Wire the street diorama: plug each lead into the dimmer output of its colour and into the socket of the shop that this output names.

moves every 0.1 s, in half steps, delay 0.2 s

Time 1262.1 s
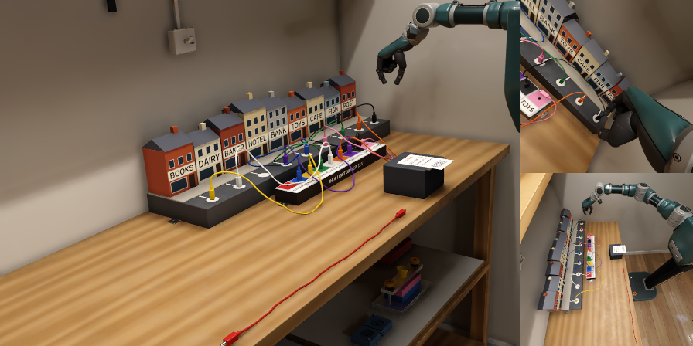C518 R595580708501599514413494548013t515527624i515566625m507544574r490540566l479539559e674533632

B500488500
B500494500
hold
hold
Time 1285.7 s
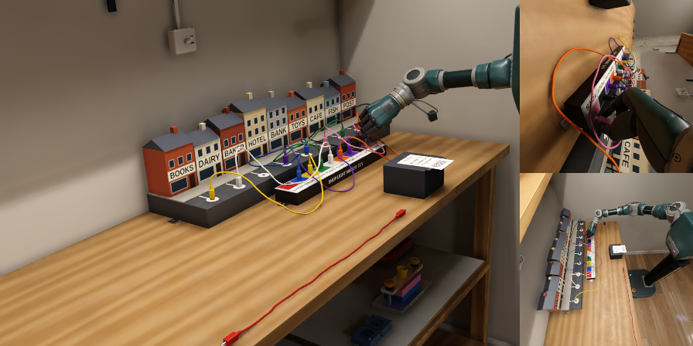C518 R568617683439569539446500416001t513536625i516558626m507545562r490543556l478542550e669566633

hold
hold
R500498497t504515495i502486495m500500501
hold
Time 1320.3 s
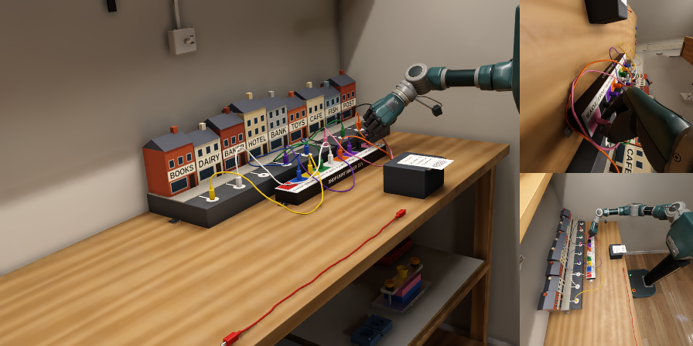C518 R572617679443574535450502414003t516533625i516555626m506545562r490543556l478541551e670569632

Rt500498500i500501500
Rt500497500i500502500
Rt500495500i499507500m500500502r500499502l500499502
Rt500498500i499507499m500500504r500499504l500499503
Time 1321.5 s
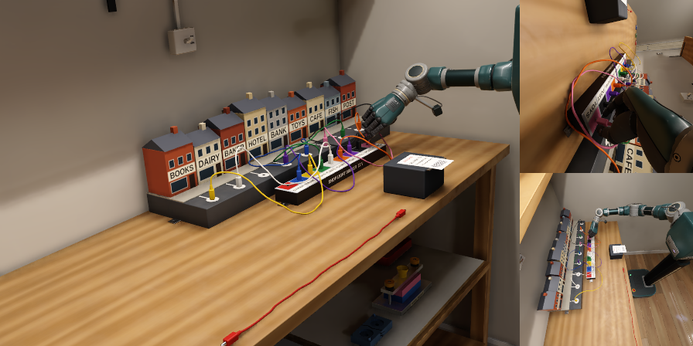C518 R572617679443574535450502414008t515530625i515564626m507543573r490540566l478540559e671569632

hold
R500498497498500499500
R498496499497500493500
R497494500495498486500
R496492502490496480500
R496492502488494476500
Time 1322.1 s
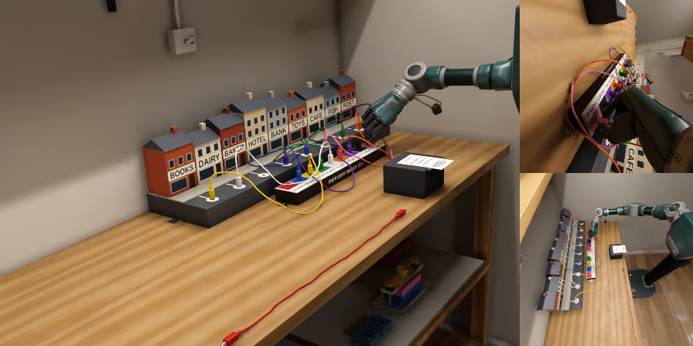C518 R572616679445576534450502414009t515530625i515564626m507544574r490540566l479540559e670569632

R496492502489494475500
R496492502489494475500
R496492502491496479500
R497494500493498485500
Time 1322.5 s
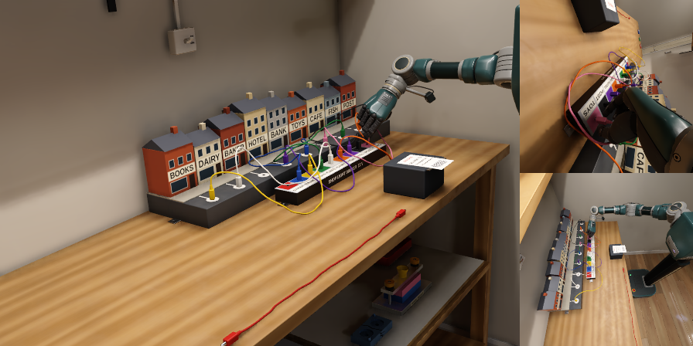C518 R571616680457587525454503411009t515530625i515564626m507544574r490540566l479540559e660565634

R500496497
R502496497500500497500
hold
hold
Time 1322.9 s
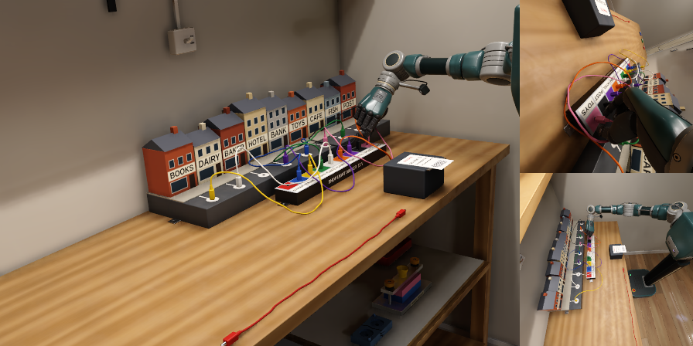C518 R571615680465591520455502411009t515530625i515564626m507544574r490540566l479540559e651562635

Rt500502500i500498500
Rt500507500i501494500
R499500494i500494500
Rt500506500i501494500
Rt500503499i500497499
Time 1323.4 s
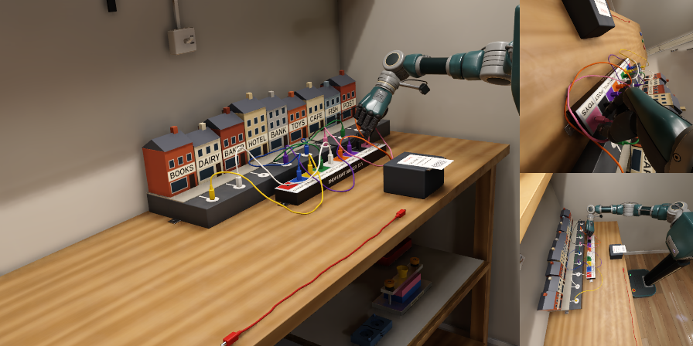C518 R571615680465591520455503411003t515534625i516560626m507544574r490540566l479540559e651562635

Rt500507497i501493497m500500499r500500499l500500499
Rt500509497i501491497m500500497r500500497l500500497
hold
Rm500500497r500500497
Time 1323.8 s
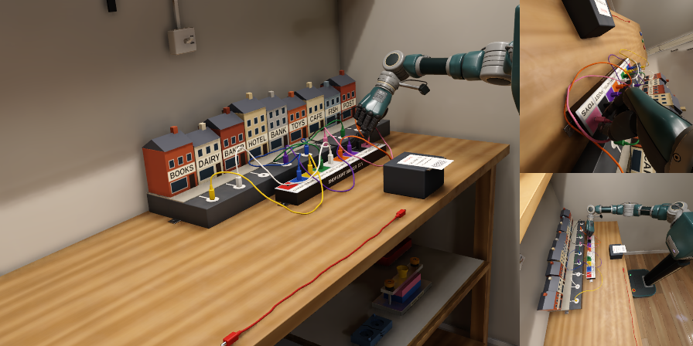C518 R571615680465591520455503411001t515535625i516559626m507544574r490540566l479540559e651562635

Rm500500497r500500497l501500498
Rm500500497l501501498
Rm500500497r500500497l500501498
hold
Rm500500497r500501498l500500498
hold
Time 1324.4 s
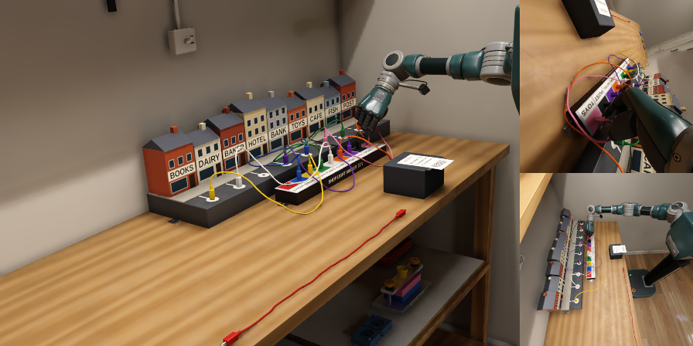C518 R571615680465591520455503410001t515535625i516558626m507544568r490540560l479541554e651562635

hold
Rt501512496i502488496r500501499l500501500
Rt502523491i504477490
R501500498t504534483i507467482
Rt505536481i507464479m500501499r499501499l500500499
R503504500m500501498r499501498
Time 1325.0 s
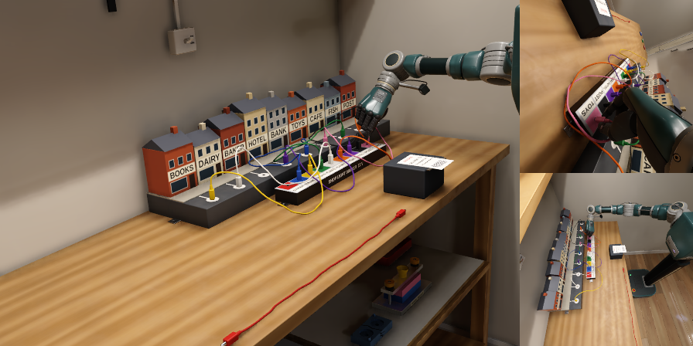C518 R571615680465591520455503411000t515536624i517558626m507544565r490542558l478541553e651562635

Ri507464479
Rl500501499
Rm500500499
hold
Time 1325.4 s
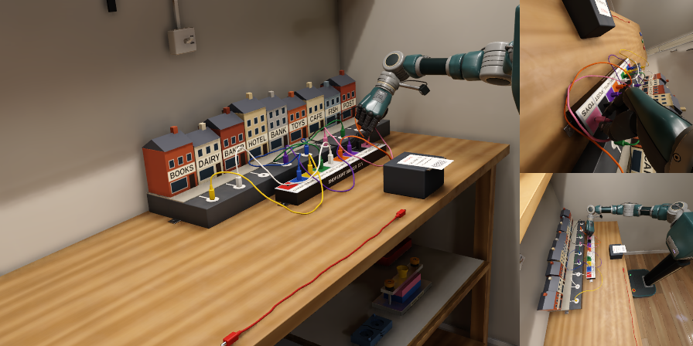C518 R571615680465591520456502410000t515538624i516558626m507545563r489543556l478542551e651562635

hold
R504504501
R506506502
R506508502
R506510502
R506514502
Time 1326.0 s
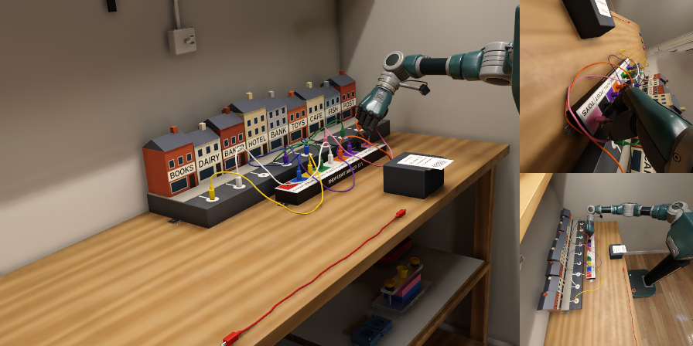C518 R571615680464591520456502410000t515538624i516558626m507545563r489543556l478542551e650562635

R506516502
hold
hold
hold
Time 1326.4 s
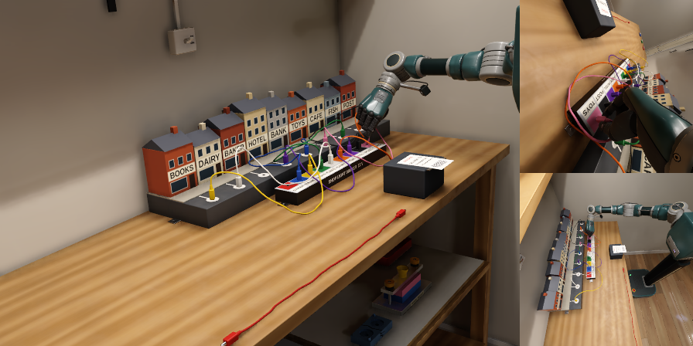C518 R571616680464591520456502410000t514538624i516558626m507545563r489543556l478542551e650562635

R505518504i508463478r500501499
R506520505
R506522505
R509524504t506536480
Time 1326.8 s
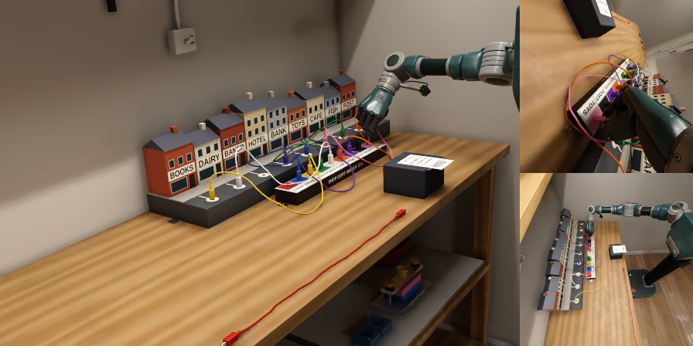C518 R571616680463591520456502410000t514538624i516558626m507545563r490543556l478542551e650562635

hold
hold
hold
R506520505502490497500
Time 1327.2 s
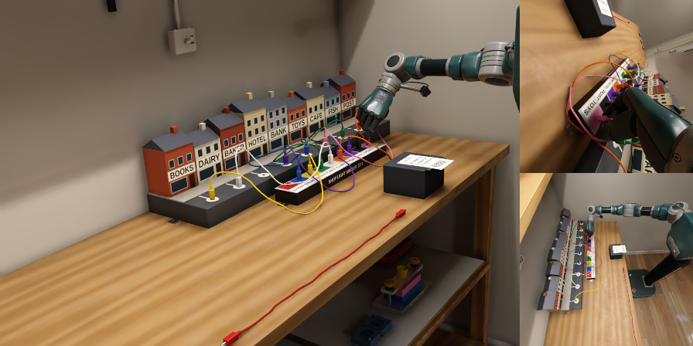C518 R571616680463591519456501410000t513540623i515560626m507545563r490543556l478542551e649562634

R507522507502478497500i509459477
R506522509502474497500t507534481i509459476
R504522508504474495500
R505522506504480495500e390456477
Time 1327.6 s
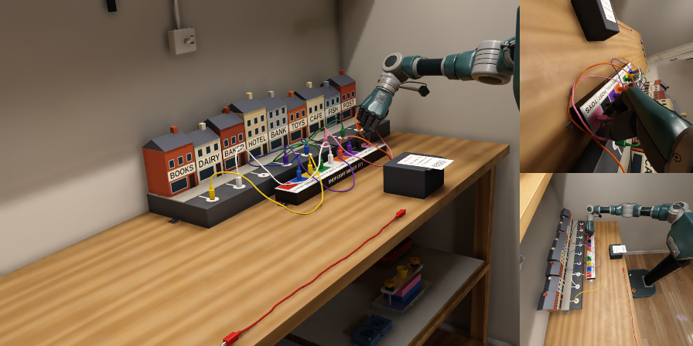C518 R571616681461591516465501406000t513541622i515562626m507545563r490543556l478542551e645561634

R506520502504488495500e415464478
Re459484488
R507514500502500497500
hold
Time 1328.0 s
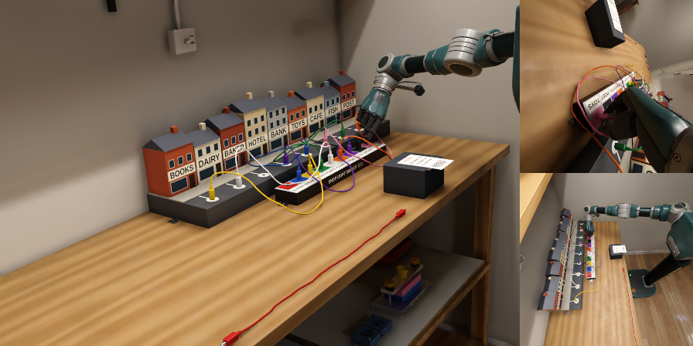C518 R571618681460591511477502403000t513544621i515565626m507545563r490543556l478542551e627553631

hold
Re521516505
R507508497
R506508495
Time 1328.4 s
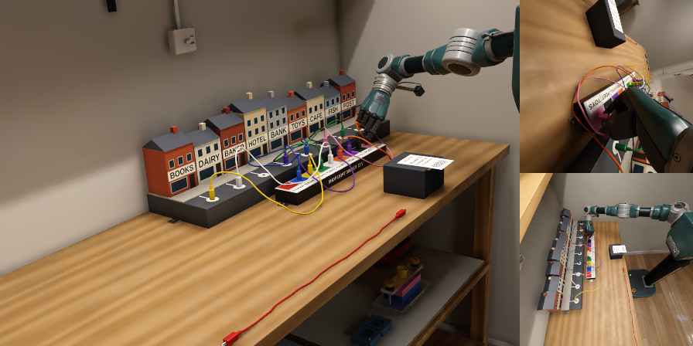C518 R571618681460591511477502403000t513545621i515565626m507545563r490543556l478542551e626552630

R506506495
hold
hold
hold
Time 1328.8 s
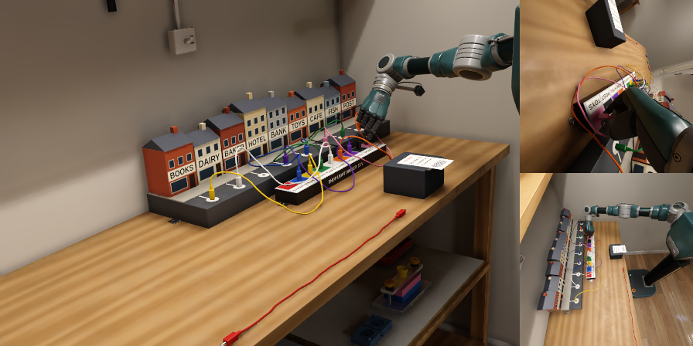C518 R571618681460591512477502403000t513544621i515565626m507545563r490543556l478542551e633556632

R506506495
R506504492
R506502492e507512497
R504502491
R504502491
